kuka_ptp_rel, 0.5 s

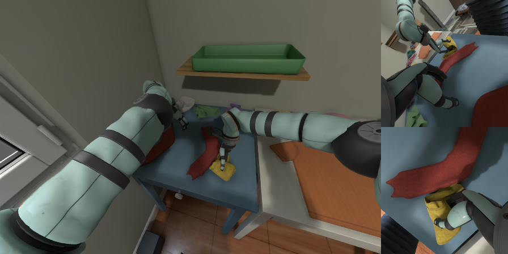R joints 109 23 -104 63 -84 89 -152, 499 15 778, -80 0 -60, 60 -1 -80, 22, tips 13 22 105, 18 56 105, 4 57 105. L joints 114 11 132 56 51 126 -2, 623 245 842, 0 -1 -100, 13 99 -1, 53, tips 13 -7 105, 18 -72 105, 3 -72 105. Torso joints 146. Base. Head 17 29. Camera 219 27 1259, 68 26 -68, 29 -96 -8

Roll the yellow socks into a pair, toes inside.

R: PTP_REL {A1 -1.53, A2 -5.37, A3 -1.38, A4 -13.04, A5 2.26, A6 9.39, A7 -12.23}
R: GRIP(21.2)
L: PTP_REL {A1 0.02, A2 -0.02, A3 0.00, A4 0.05, A5 -0.01, A6 0.00, A7 -0.02}
